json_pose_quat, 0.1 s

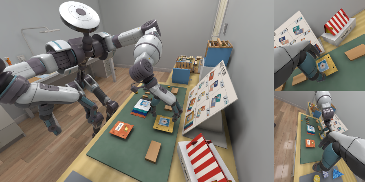R 697 -453 224, -1 0 -100, 34 94 -1, 77, tips 21 9 153, 30 107 155, 6 107 154. L 863 -122 72, 0 0 -100, -96 -29 0, 77, tips 21 -9 153, 30 -107 155, 6 -107 155. Camera 1048 -542 506, -54 65 -53, 80 60 -7
{"right": {"position": [0.697, -0.453, 0.224], "rotation": [0.006, -0.172, -0.985, 0.003], "gripper": 0.077, "thumb": [0.021, 0.009, 0.153], "index": [0.030, 0.107, 0.155], "middle": [0.006, 0.107, 0.154]}, "left": {"position": [0.863, -0.122, 0.072], "rotation": [0.002, 0.803, -0.596, 0.000], "gripper": 0.077, "thumb": [0.021, -0.009, 0.153], "index": [0.030, -0.107, 0.155], "middle": [0.006, -0.107, 0.155]}}

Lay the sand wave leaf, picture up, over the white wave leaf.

{"right": {"position": [0.698, -0.452, 0.224], "index": [0.030, 0.106, 0.155]}, "left": {"position": [0.868, -0.124, 0.057], "rotation": [0.002, 0.799, -0.601, 0.001], "middle": [0.006, -0.106, 0.154]}}
